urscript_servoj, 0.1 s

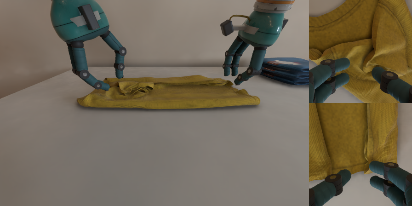R joints 98 76 -73 115 76 -75 64, 531 -226 849, 29 0 -96, 96 3 29, 25, tips 0 -22 146, 12 20 146, -12 20 147. L joints 122 68 -97 124 -98 58 43, 470 103 859, 24 -19 -95, 69 -65 30, 30, tips 0 24 145, 12 -22 147, -12 -23 147. Torso joints 393. Base. Head 0 29. Camera 187 0 946, 88 0 -48, 0 -100 0
servoj([1.7177, 1.3212, -1.2796, 2.0111, 1.3245, -1.3114, 1.1111]) # right
rq_move(205) # right
set_thumb([0.000, -0.022, 0.146]) # right
set_index([0.012, 0.020, 0.146]) # right
set_middle([-0.012, 0.020, 0.147]) # right
servoj([2.1207, 1.1873, -1.6960, 2.1689, -1.7065, 1.0078, 0.7422]) # left
rq_move(195) # left
set_thumb([0.000, 0.024, 0.145]) # left
set_index([0.012, -0.022, 0.147]) # left
set_middle([-0.012, -0.023, 0.147]) # left
set_torso([0.393])
set_base([0.000, 0.000, 0.0000])
set_head([0.0000, 0.4984])

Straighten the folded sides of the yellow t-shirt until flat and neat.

servoj([1.7571, 1.3161, -1.2729, 1.9775, 1.4168, -1.3660, 0.9803]) # right
rq_move(194) # right
set_thumb([0.000, -0.025, 0.146]) # right
set_index([0.012, 0.023, 0.146]) # right
set_middle([-0.012, 0.023, 0.147]) # right
servoj([2.1859, 1.1638, -1.7142, 2.1554, -1.6492, 1.0590, 0.6783]) # left
rq_move(116) # left
set_thumb([0.000, 0.044, 0.145]) # left
set_index([0.012, -0.043, 0.147]) # left
set_middle([-0.012, -0.043, 0.146]) # left
